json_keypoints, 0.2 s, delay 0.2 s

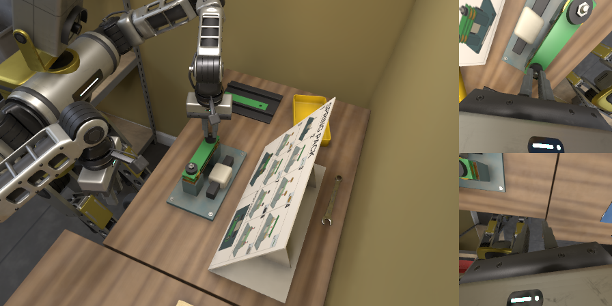R 329 -232 196, 0 0 -100, 30 -95 0, 25. L 422 63 128, 0 0 -100, -95 -31 0, 12. Base. Camera 686 -518 823, -21 59 -78, 93 36 2
{"right": {"points": [328.6, -232.5, 315.9, 322.0, -210.8, 195.9, 335.9, -254.1, 195.9]}, "left": {"points": [421.8, 62.3, 247.9, 406.8, 57.7, 127.9, 437.5, 67.6, 128.0]}, "base": [0.0, 0.0, 0.000]}

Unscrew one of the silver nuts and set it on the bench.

{"right": {"points": [329.0, -232.6, 315.8, 322.3, -210.9, 195.8, 336.2, -254.2, 195.9]}, "left": {"points": [422.1, 62.2, 248.0, 419.2, 52.4, 128.0, 426.1, 71.5, 128.0]}}
